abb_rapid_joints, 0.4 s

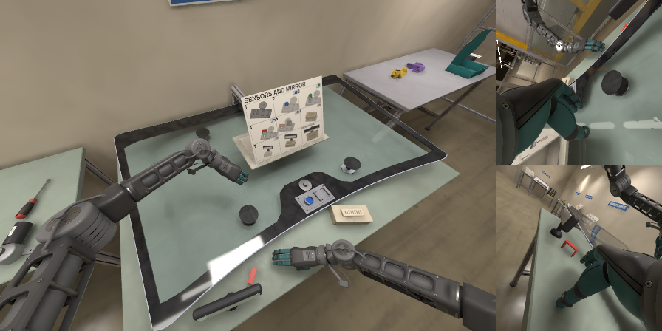R joints 56 61 -106 103 -36 29 72, 334 -151 880, -1 32 -95, -3 95 32, 92, tips 31 2 126, 21 108 123, 4 110 125, -13 111 120. L joints 67 31 -76 68 -69 62 75, 623 88 1040, 37 -21 -90, 50 87 0, 39, tips 15 -20 124, 22 -74 125, 4 -74 125, -13 -75 122. Torso joints 498. Base. Camera 234 6 1654, 60 5 -80, 8 -100 0
T_ROB_R: MoveAbsJ [55.5,61.3,-105.7,103.4,-35.8,28.8,71.6], vmax, fine, tool0;
T_ROB_R: g_MoveTo 92.4;
T_ROB_R: Set_thumb [31.1,1.8,126.3];
T_ROB_R: Set_index [20.9,108.3,123.1];
T_ROB_R: Set_middle [4.1,110.0,125.1];
T_ROB_R: Set_ring [-13.0,110.7,120.2];
T_ROB_L: MoveAbsJ [67.4,31.5,-76.0,68.4,-68.6,62.1,75.0], vmax, fine, tool0;
T_ROB_L: g_MoveTo 38.9;
T_ROB_L: Set_thumb [15.1,-20.0,124.2];
T_ROB_L: Set_index [21.6,-74.0,125.2];
T_ROB_L: Set_middle [4.2,-73.7,125.0];
T_ROB_L: Set_ring [-12.7,-74.7,122.0];
Set_torso [498.1];
Set_base [0.0,0.0,0.0];

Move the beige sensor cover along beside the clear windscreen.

T_ROB_R: MoveAbsJ [54.7,65.2,-105.8,107.1,-36.3,24.7,71.1], vmax, fine, tool0;
T_ROB_R: g_MoveTo 96.0;
T_ROB_R: Set_thumb [7.6,-16.5,120.1];
T_ROB_R: Set_index [20.7,103.6,124.8];
T_ROB_R: Set_middle [4.2,103.2,125.1];
T_ROB_R: Set_ring [-12.8,103.7,121.3];
T_ROB_L: MoveAbsJ [67.3,31.5,-76.1,68.6,-68.6,62.0,75.1], vmax, fine, tool0;
T_ROB_L: g_MoveTo 39.2;
T_ROB_L: Set_thumb [15.1,-20.1,124.2];
T_ROB_L: Set_index [21.4,-74.7,125.3];
T_ROB_L: Set_middle [4.3,-74.3,125.1];
T_ROB_L: Set_ring [-12.7,-75.3,122.1];
Set_base [-0.1,0.1,0.0];
